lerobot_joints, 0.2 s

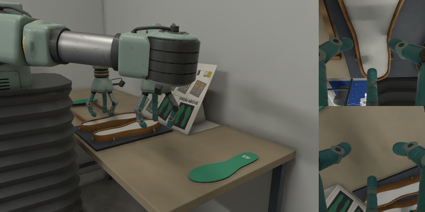R joints 81 49 -79 121 -134 119 87, 420 -220 930, -1 0 -100, -56 83 0, 70, tips 0 -43 146, 37 22 146, -37 21 147. L joints 81 41 -93 126 -133 105 -6, 385 162 870, -2 0 -100, 53 -85 -1, 61, tips 0 37 147, 34 -21 148, -33 -19 146. Torso joints 353. Base. Camera 42 -866 1176, 50 83 -26, 86 -52 -1
{"right_j1.pos": 80.8, "right_j2.pos": 48.6, "right_j3.pos": -79.4, "right_j4.pos": 121.0, "right_j5.pos": -133.7, "right_j6.pos": 119.0, "right_j7.pos": 87.4, "right_grip.pos": 49, "right_thumb_x.pos": 0.0, "right_thumb_y.pos": -42.8, "right_thumb_z.pos": 146.4, "right_index_x.pos": 37.2, "right_index_y.pos": 21.7, "right_index_z.pos": 146.5, "right_middle_x.pos": -37.1, "right_middle_y.pos": 21.5, "right_middle_z.pos": 146.9, "left_j1.pos": 81.3, "left_j2.pos": 41.2, "left_j3.pos": -93.4, "left_j4.pos": 125.8, "left_j5.pos": -133.2, "left_j6.pos": 105.0, "left_j7.pos": -6.1, "left_grip.pos": 43, "left_thumb_x.pos": 0.0, "left_thumb_y.pos": 36.8, "left_thumb_z.pos": 146.8, "left_index_x.pos": 33.6, "left_index_y.pos": -21.3, "left_index_z.pos": 147.7, "left_middle_x.pos": -33.3, "left_middle_y.pos": -18.7, "left_middle_z.pos": 146.4, "t1.pos": 352.7, "forward.pos": 0.0, "left.pos": 0.0, "turn_left.pos": 0.0}

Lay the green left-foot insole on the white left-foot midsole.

{"right_j1.pos": 80.8, "right_j2.pos": 48.6, "right_j3.pos": -79.4, "right_j4.pos": 121.0, "right_j5.pos": -133.7, "right_j6.pos": 119.0, "right_j7.pos": 87.5, "right_grip.pos": 49, "right_thumb_x.pos": 0.0, "right_thumb_y.pos": -43.0, "right_thumb_z.pos": 146.4, "right_index_x.pos": 37.3, "right_index_y.pos": 21.9, "right_index_z.pos": 146.5, "right_middle_x.pos": -37.1, "right_middle_y.pos": 21.6, "right_middle_z.pos": 146.8, "left_j1.pos": 82.1, "left_j2.pos": 41.1, "left_j3.pos": -93.0, "left_j4.pos": 125.9, "left_j5.pos": -132.3, "left_j6.pos": 105.6, "left_j7.pos": -6.3, "left_grip.pos": 43, "left_thumb_x.pos": 0.0, "left_thumb_y.pos": 38.3, "left_thumb_z.pos": 146.7, "left_index_x.pos": 33.8, "left_index_y.pos": -19.7, "left_index_z.pos": 147.1, "left_middle_x.pos": -33.5, "left_middle_y.pos": -18.9, "left_middle_z.pos": 146.3, "t1.pos": 352.7, "forward.pos": 0.0, "left.pos": 0.0, "turn_left.pos": 0.0}
